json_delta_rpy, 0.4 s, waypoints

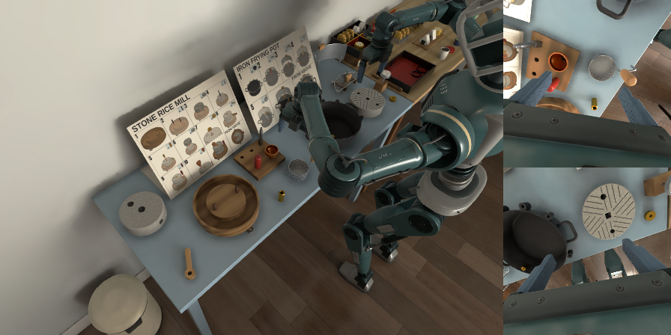R 412 -91 213, -4 1 -100, -17 -99 -1, 110. L 410 349 181, 7 -1 -100, -98 -17 -7, 110. Base. Camera -40 1002 1032, 43 -42 -80, -69 -72 1

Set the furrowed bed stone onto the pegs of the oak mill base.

{"right": {"position": {"x": 20.3, "y": -28.8, "z": -35.5}, "rotation": {"roll": 0.1, "pitch": 0.9, "yaw": -3.0}}, "left": {"position": {"x": -21.5, "y": -150.6, "z": -0.6}, "rotation": {"roll": -3.2, "pitch": -3.7, "yaw": 7.2}}, "base": {"forward": -0.1, "left": -0.1, "turn_left": 0.0}}
